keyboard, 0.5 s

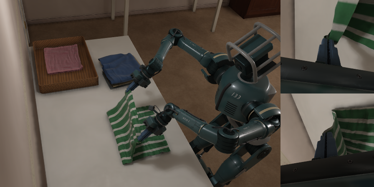R 17 1141 1300, -66 72 -24, 67 70 24, 2. L 88 1168 986, -65 73 -24, 68 69 25, 3. Base. Camera 2097, 5 66 75, 100 -7 0

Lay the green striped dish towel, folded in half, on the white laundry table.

R> d50 f40 w21 i1 l3 x1 L> d46 f30 w21 i1 l2 z2
